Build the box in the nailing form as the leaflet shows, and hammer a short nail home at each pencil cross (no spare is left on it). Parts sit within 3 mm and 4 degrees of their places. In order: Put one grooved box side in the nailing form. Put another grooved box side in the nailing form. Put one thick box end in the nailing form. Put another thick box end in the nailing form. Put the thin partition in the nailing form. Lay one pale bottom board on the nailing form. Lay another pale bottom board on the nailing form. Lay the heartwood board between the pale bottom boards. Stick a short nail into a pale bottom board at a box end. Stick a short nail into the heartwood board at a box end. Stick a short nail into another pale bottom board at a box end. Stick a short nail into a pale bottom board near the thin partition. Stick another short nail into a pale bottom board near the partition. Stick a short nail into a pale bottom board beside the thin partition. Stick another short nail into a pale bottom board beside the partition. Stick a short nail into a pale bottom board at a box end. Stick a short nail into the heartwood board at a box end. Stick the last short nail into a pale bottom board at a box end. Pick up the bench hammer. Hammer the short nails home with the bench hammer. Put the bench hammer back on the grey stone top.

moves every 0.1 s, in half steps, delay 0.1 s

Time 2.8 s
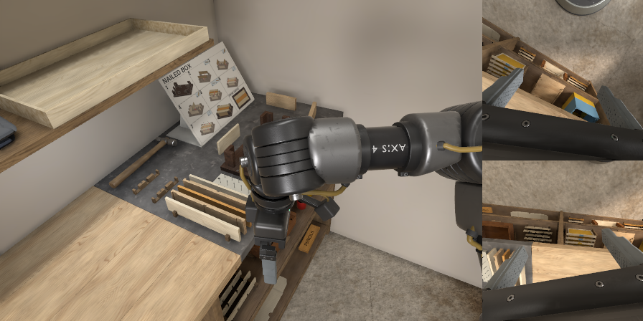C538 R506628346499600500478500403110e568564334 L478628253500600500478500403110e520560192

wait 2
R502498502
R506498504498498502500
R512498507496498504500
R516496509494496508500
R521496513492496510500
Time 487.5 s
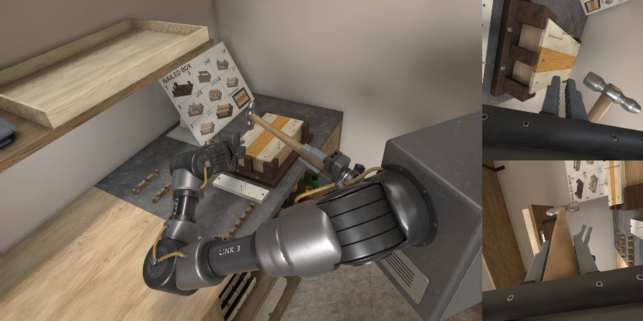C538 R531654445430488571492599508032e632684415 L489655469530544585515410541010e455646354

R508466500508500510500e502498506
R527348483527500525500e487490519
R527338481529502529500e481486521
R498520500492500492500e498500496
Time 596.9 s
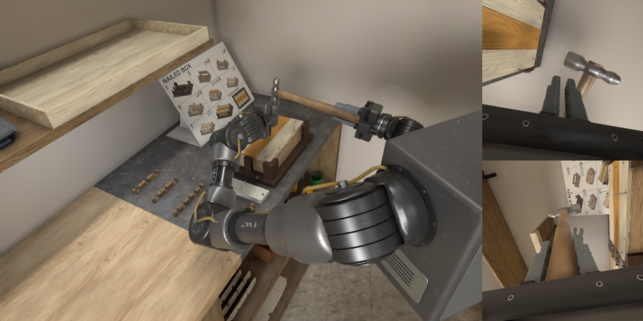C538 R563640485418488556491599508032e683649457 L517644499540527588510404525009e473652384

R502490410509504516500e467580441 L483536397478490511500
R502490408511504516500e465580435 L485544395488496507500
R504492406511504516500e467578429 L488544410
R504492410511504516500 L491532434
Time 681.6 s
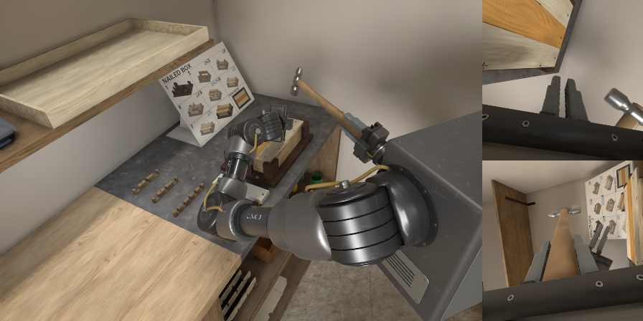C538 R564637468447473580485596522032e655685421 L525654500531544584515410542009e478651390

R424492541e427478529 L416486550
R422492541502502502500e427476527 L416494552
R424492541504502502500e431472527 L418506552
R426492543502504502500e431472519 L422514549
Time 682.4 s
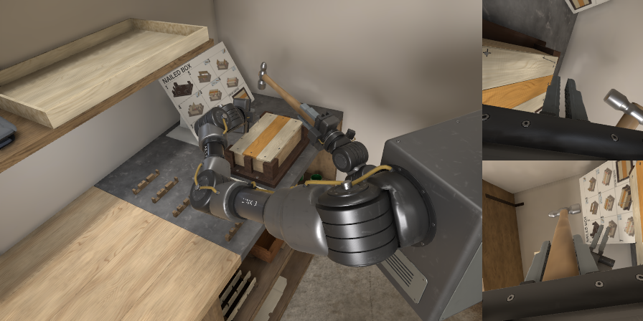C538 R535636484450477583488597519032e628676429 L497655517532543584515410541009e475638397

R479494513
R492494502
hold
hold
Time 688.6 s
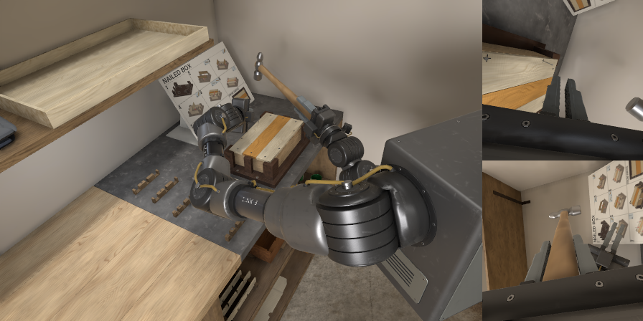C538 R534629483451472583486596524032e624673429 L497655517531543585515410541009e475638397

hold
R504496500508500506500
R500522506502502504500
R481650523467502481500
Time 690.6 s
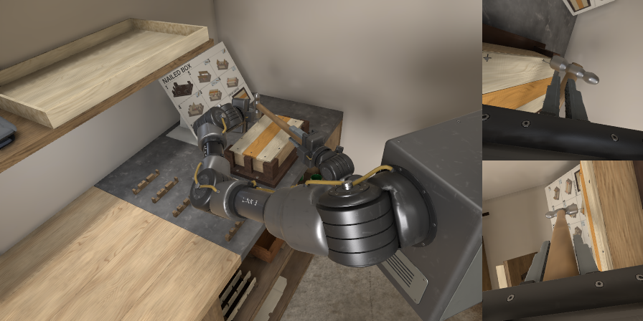C538 R530659487450496587498600504032e624677424 L497655517531543585515410541009e475638397

R521328477545500530500e495480532
R496516500502500502500e500502496
R473700525449500468500e500518466
R483662519459500474500
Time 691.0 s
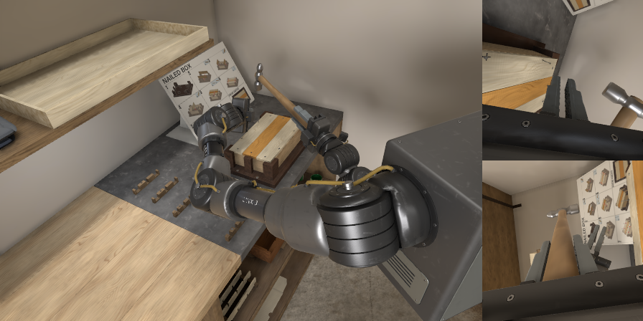C538 R532639485452477584488597519032e623674428 L497655517531543585515410541009e475638397

R506468494510500508500
R523344477537500522500
R521330477545500528500
R496514500502500500500e500500502
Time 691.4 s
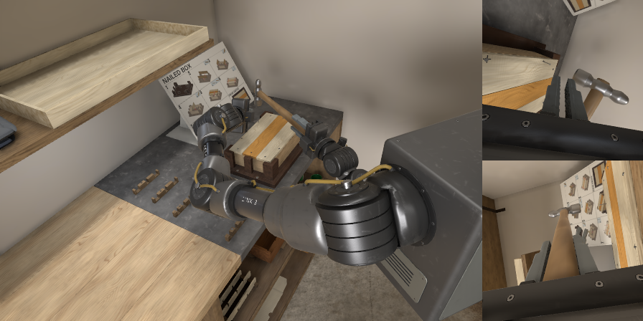C538 R532642485451482586490598515032e624676426 L497655517531543584515410541009e475638397

R473700525449500468500e499516472
R481658521459500474500
R506470496510500506500
R523346477539500524500
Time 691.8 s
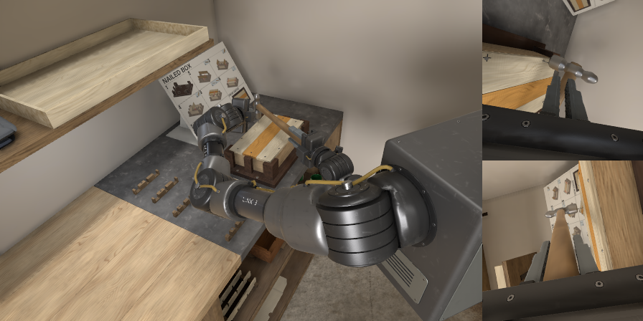C538 R529659487450496587498600503032e623676424 L497655517531543585515410541009e475638397

R521330477545500530500e495480532
R496516500500500500500
R473700525448500466500e499516470
R481662519459500474500e503516474
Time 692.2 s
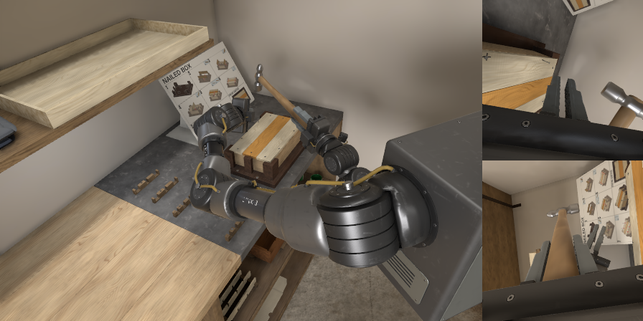C538 R531646485451485586492599513032e623674428 L497655517531543585515410540009e475638397

R506466494510500508500e502496508
R523344477537500522500e501484528
R525304473551500532500e494476536
R517366479543500526500e497482528
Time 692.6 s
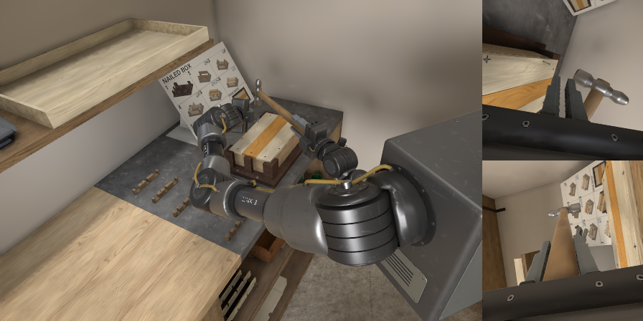C538 R532642485451482585491598515032e623675426 L497655517531543585515410541009e475638397

R510442492
hold
hold
hold
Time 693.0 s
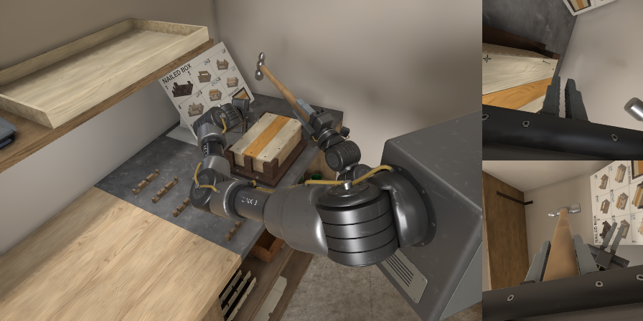C538 R533631483453469583484595526032e623673430 L497655517531543585515410541009e475638397

R502498498506498502500
R500524504498496498500
R483650523463496478500
R472756535434498459500e510528462
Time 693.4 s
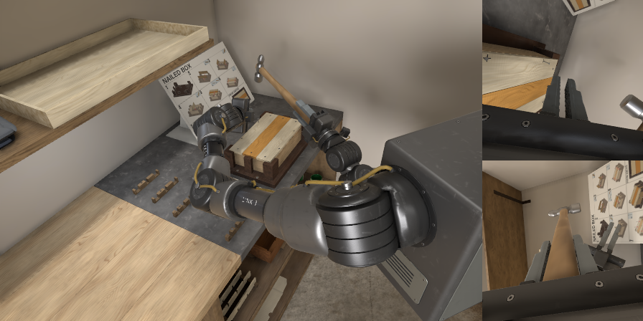C538 R533635484451473583486596523032e624673430 L497655517531543585515410541009e475638397

R485668519459500474500
R506468494512500507500
R519358481531500519500
R517342481539500524500
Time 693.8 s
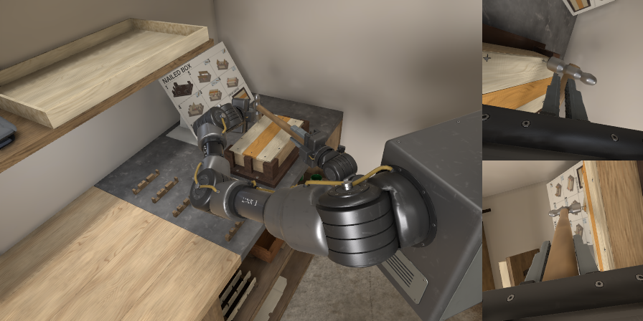C538 R531655486448494585497600505032e627677426 L497655517531543585515410541009e475638397

R496518502500500500500e500500500
R477698523449500468500e501514474
R487656519459502476500e503514478
R506466496510500508500
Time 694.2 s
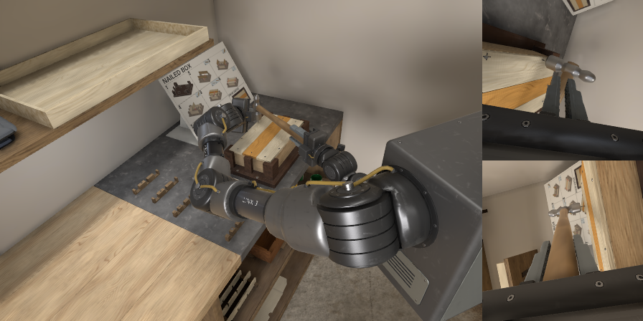C538 R529662487448501585500600499036e626676426 L497655517531543585515410541009e475638397

R519352481535500520500
R519338481537500522500
R498518502492500496500e496498498
R479698523446500466500e499516472
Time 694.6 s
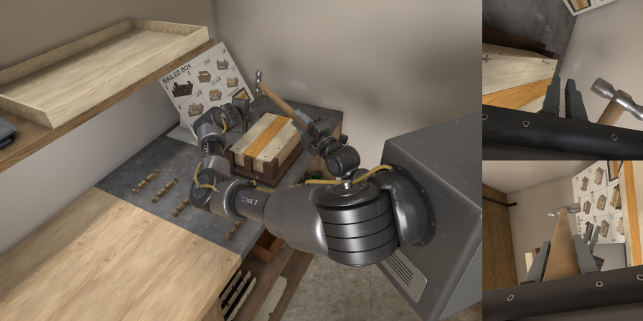C538 R532640485450477583488597519032e626675429 L497655517531543585515410541009e475638397

R485658517459500474500e503516476
R506466496510500508500e500498506
R519352481533500521500e499484528
R519338481537500522500e493480530
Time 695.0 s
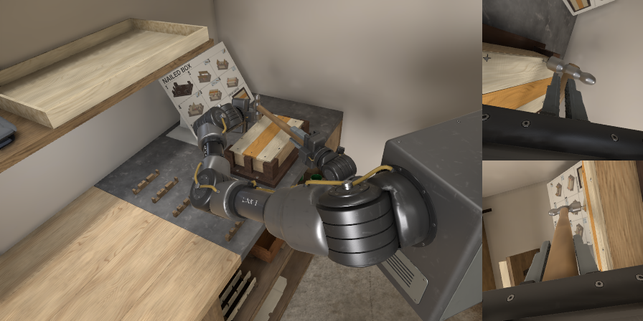C538 R531656486448491585496600507032e626677426 L497655517531543585515410541009e475638397

R496516500494500496500e498500498
R479698523446500466500e501516470
R485660519459500474500e503516476
R506468498510500508500e502498506
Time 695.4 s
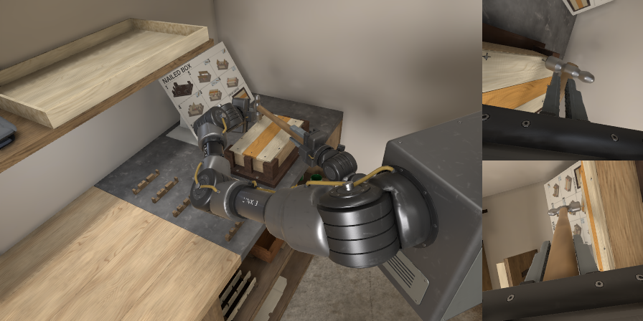C538 R529662487448502585501600498036e626676427 L497655517531543585515410541009e475638397

R521352479537500522500e499486526
R521340479537500522500
R496518500494500496500
R477700523446500466500e499518468
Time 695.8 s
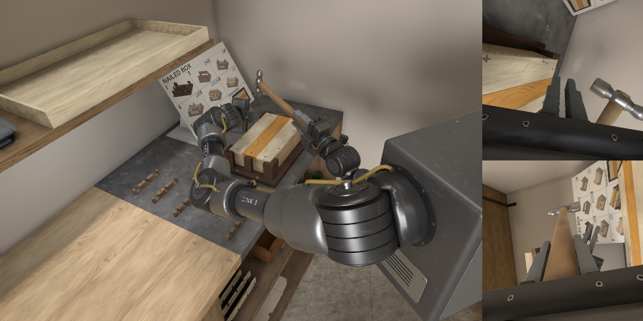C538 R532641484449478583488598519032e626674429 L497655517531543585515410541009e475638397

R483662519459500474500e503516476
R506464498510500508500e502496510
R521352481535500520500e499484528
R519340479537500522500e493480530
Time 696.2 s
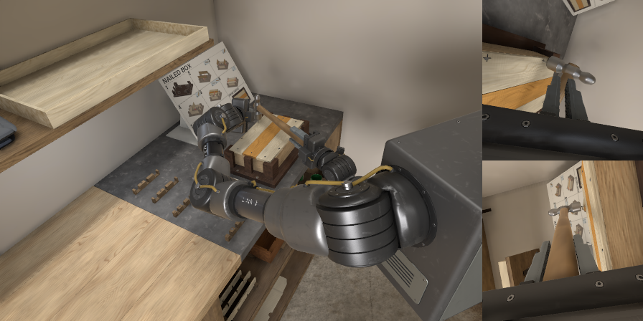C538 R530660487448494585497600505033e626676426 L497655517531543585515410541009e475638397

R496518500494500496500e498500498
R477698523447500468500e499518470
R485662521459500476500
R506464496510500508500
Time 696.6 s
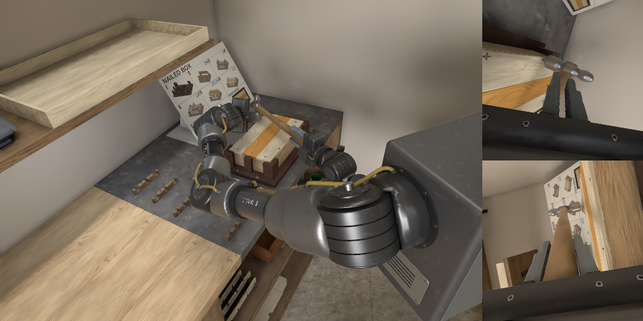C538 R529663487448500585499600500036e626676427 L497655516531543585515410541009e475638397

R521350479533500519500
R523314475543500526500
R517366479535500522500e493478528
R510438490
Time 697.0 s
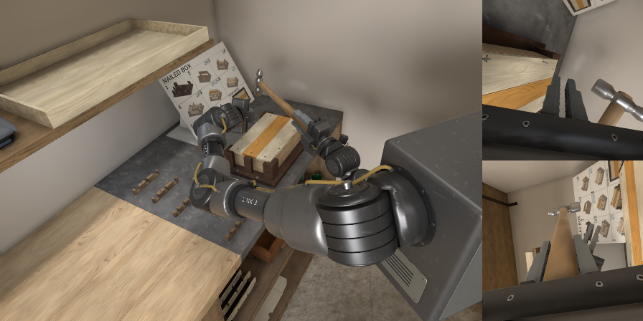C538 R533638484450474583487597522032e626675429 L497655517531543585515410541009e475638397

hold
hold
hold
R500494498506500502500
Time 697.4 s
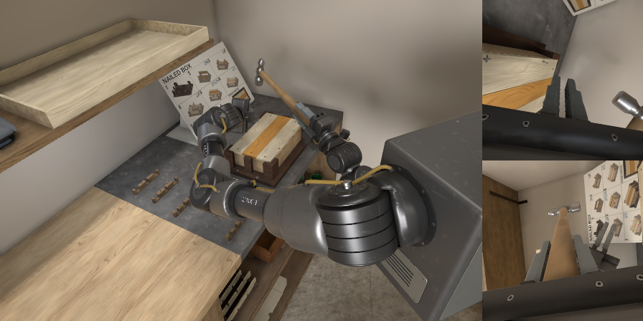C538 R533635484450472582485596523032e625673431 L497655517531543585515410541009e475638397

R496520502500498498500
R481648523465498478500
R472758537436500461500e508528462
R487662521461502476500
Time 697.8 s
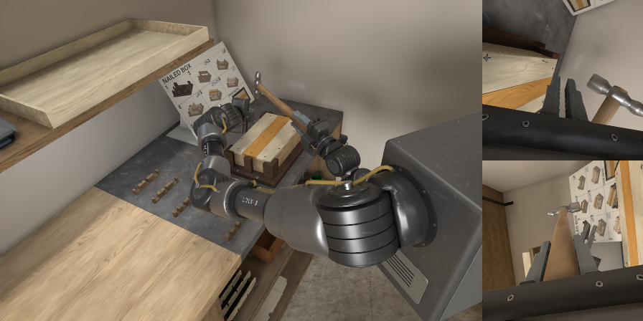C538 R531652486447490584495599509032e626674430 L497655517531543585515410541009e475638397

R508460494514500509500
R519348477533500519500
R519338479535500522500
R496514502492500494500e496496500
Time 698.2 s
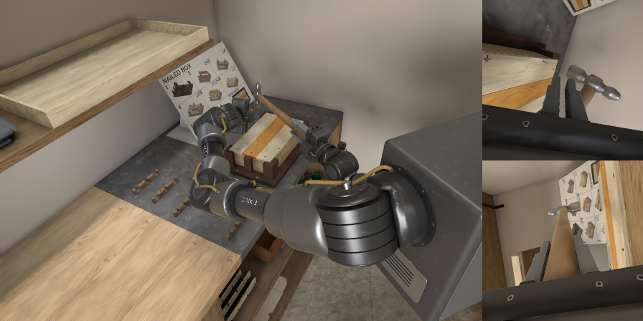C538 R531647486448482584491598516032e627676428 L497655517531543584515410541009e475638397

R479696525446500466500e503514476
R487656519459500474500
R508466496510500508500
R519350479533500519500
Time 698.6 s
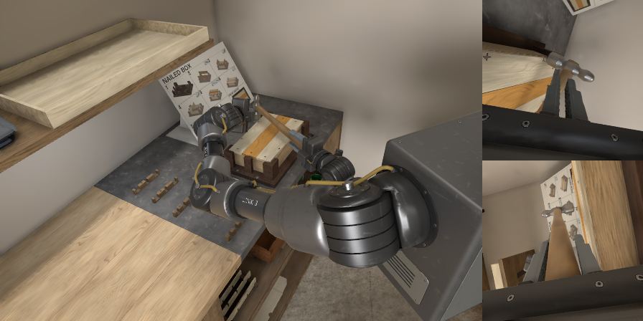C538 R530663487447495585498600504033e627676427 L497655517531543585515410541009e475638397

R519338479535500522500e491478530
R496514502492500496500e496496502
R479698525447500468500e501516474
R487658519459500476500
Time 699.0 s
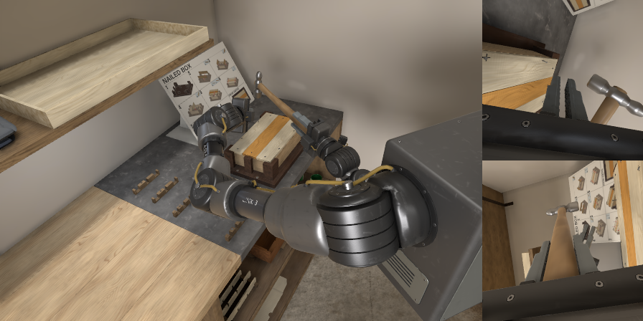C538 R531652486448489584494599510032e627674430 L497654517531543585515410540009e475638397

R508464496512500507500
R519350477533500519500
R519338479535500522500e491478530
R496518502492500494500e496498502
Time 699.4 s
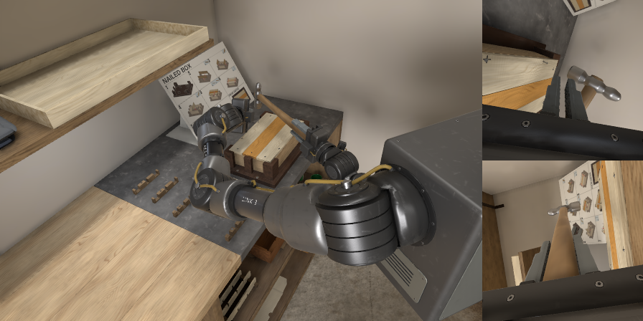C538 R531647486448482583491598516032e627675429 L497655517531543584515410541009e475638397

R479698525446500466500e501516474
R487658519459500474500e503516476
R508464496512500507500e502498506
R519352479533500519500e499484526
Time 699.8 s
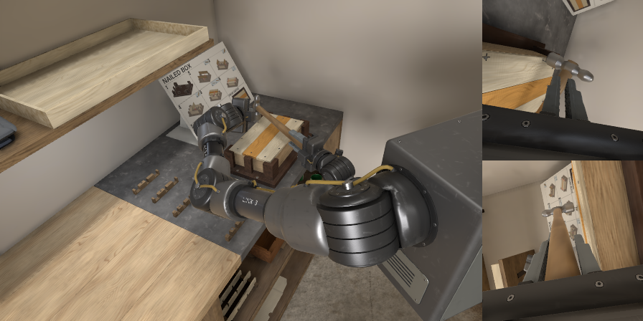C538 R530663487447495585498600504032e627676427 L497655517531543585515410541009e475637397

R517340479535500522500e491480528
R496518502492500496500e496498498
R479698525447500468500e501518472
R487660521459500476500
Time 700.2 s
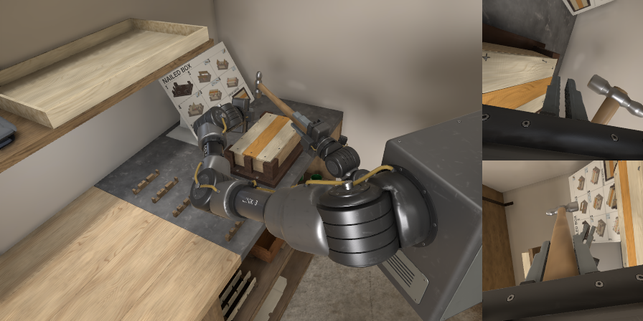C538 R531651486448488584494599510032e626674431 L497654517531543585515410540009e475638397

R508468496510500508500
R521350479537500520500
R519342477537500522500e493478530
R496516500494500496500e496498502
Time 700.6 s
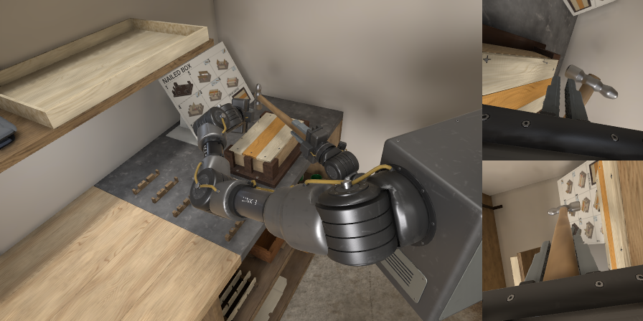C538 R532648486448483584491598515032e628675429 L497655517531543584515410541009e475638397

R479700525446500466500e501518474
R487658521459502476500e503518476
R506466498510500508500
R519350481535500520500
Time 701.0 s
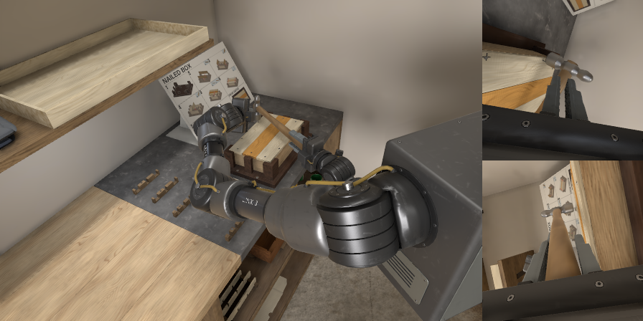C538 R530663487448496585497600504033e627676428 L497655517531543585515410541009e475638397

R521316477541500524500
R515366479531500519500
R507438488514500509500
hold
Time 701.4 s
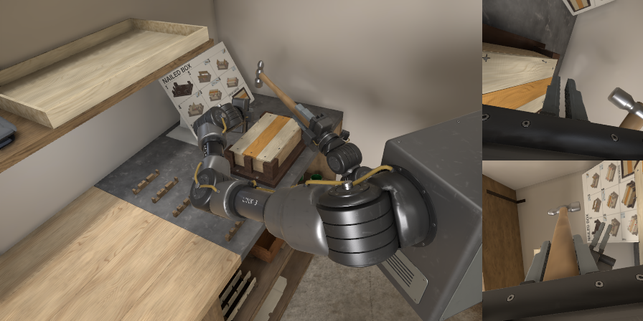C538 R533636484449473582486596523032e626673432 L497655517531543585515410541009e475638397

R500496500506500504500
hold
R502496498508500504500
R502494496508500504500
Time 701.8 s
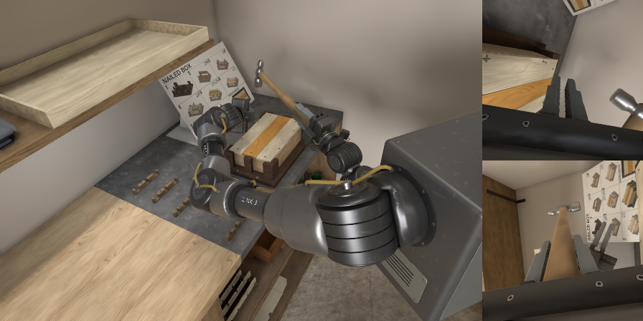C538 R533636484449473582486596523032e626673432 L497655517531543585515410541009e475638397

R490576510486498491500e510508492
R473722533444498466500e511522471
R477732533442500465500
R500564508488502493500
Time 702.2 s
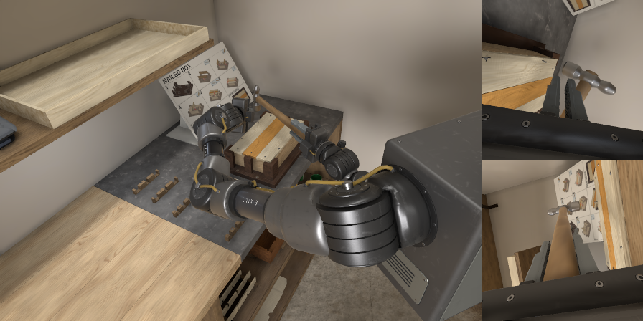C538 R530661487446499584500600501033e627674431 L497655517531543585515410541009e475638397

R515400481525502513500
R521320473539500524500e496478534
R507410488519500511500e495486520
R487626519463500478500e503508488
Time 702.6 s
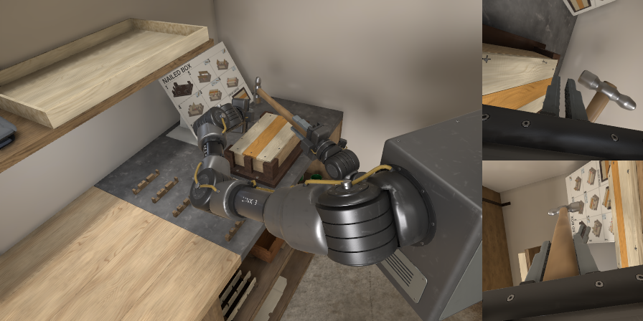C538 R532643485448478582488597519032e627674431 L497655517531543584515410541009e475638397

R481702529446500466500
R498560510486502491500
R515400483525500513500
R521320473541500526500e495478532
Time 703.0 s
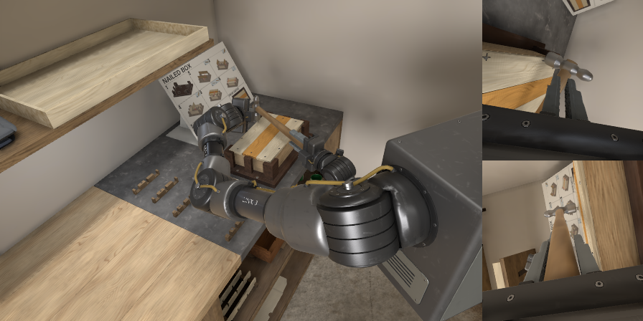C538 R530661487447494585497600506032e628675429 L497655517531543585515410541009e475638397

R509408488519500513500e497486520
R487624517465500478500e501510486
R481700527446500466500e505520472
R498558508486500493500
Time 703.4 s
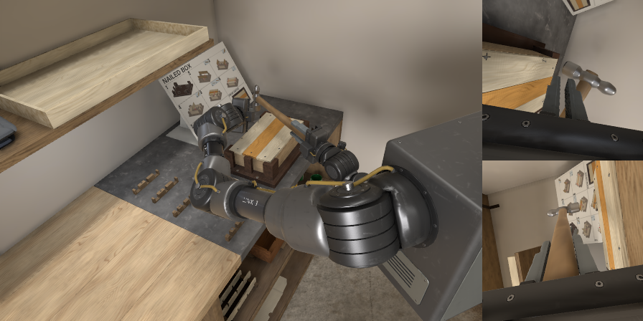C538 R530661487447498585500600502033e628674431 L497655516531543585515410540009e475638397

R515398483525500515500
R521318473541500524500
R509406488519500511500e493486518
R485624517465500478500e499508488
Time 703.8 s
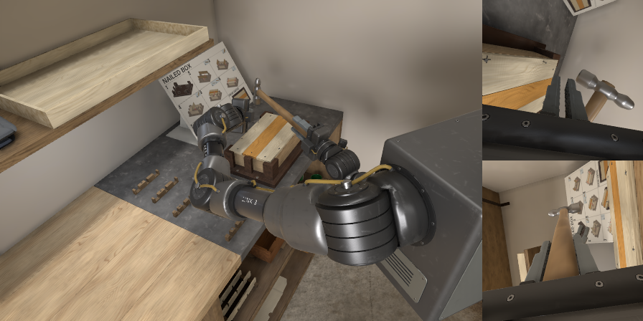C538 R532644485448478582489598519032e628674431 L497655517531543584515410541009e475638397

R481702529447500468500e505518474
R498564510484502493500e504506490
R515400485525500515500e501490516
R521320473541500524500e495478532
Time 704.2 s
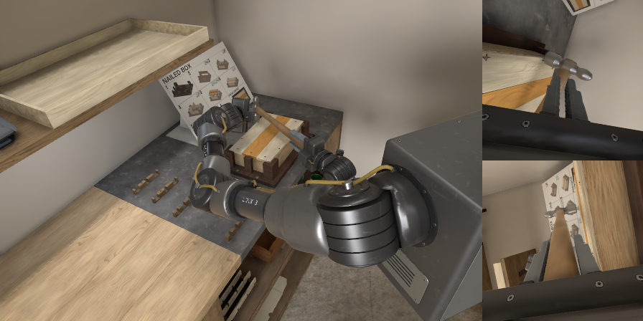C538 R530664488447496584498600504034e628675429 L497655517531543585515410541009e475637397

R509408488521500511500e495488516
R485626517463500478500e499510484
R481702527446500466500
R498560508486500493500
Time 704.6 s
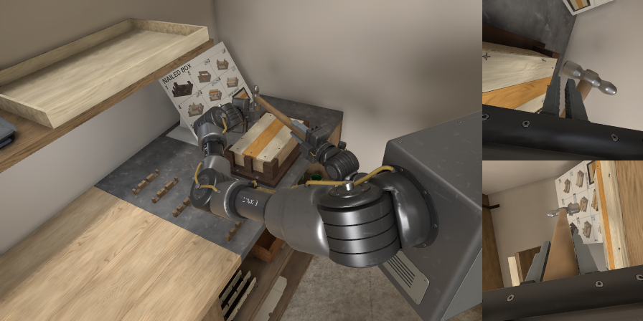C538 R530661487447498585500600502033e628674431 L497654516531543585515410540009e475638397

R515398485525500515500
R521316473541500524500e493476532
R507408488519500511500e495486518
R485626517465500480500e501510486
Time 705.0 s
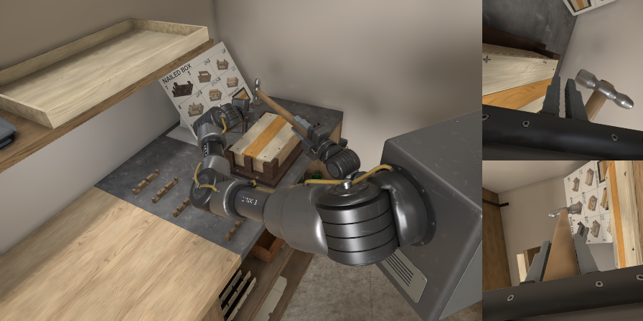C538 R532644485448479583489598518032e628674432 L497655517531543584515410541009e475638397

R481702529447500468500e505520472
R498564510486502491500e504506492
R515398485525500513500e501490518
R521318473541500524500e495478532
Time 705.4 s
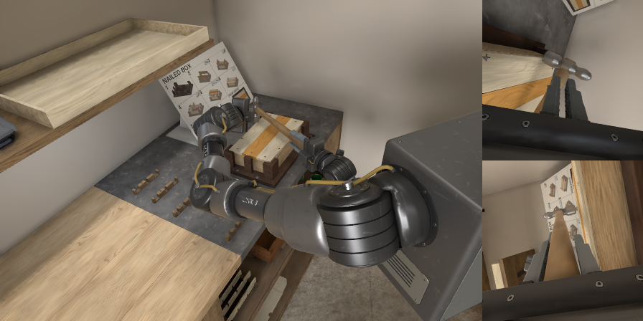C538 R530662487447494584497600506032e628675429 L497655517531543585515410541009e475637397

R519326475541500526500e491476530
R513396481527500517500e493482518
R506464492510500508500
hold
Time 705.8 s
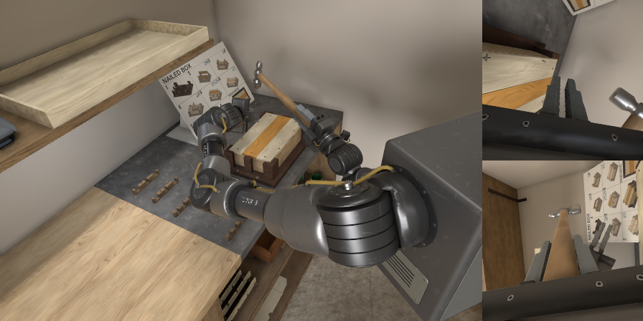C538 R533637484449472581486596524032e627672434 L497655517531543585515410541009e475638397

R500494500508500506500
hold
hold
R504494498502504504500
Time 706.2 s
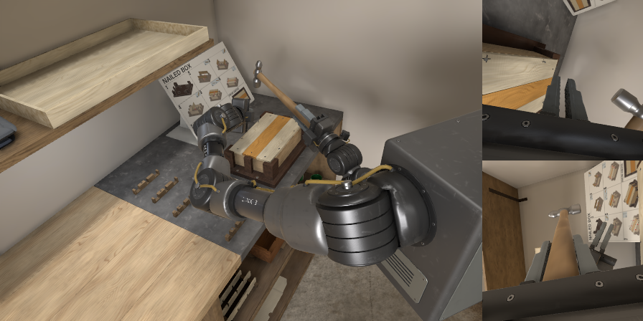C538 R533637484449471581485596525032e627671434 L497655517531543585515410541009e475638397

R502518502494506500500
R483644519461504478500
R469752531434500461500e500530456
R485664519461500476500e503518476
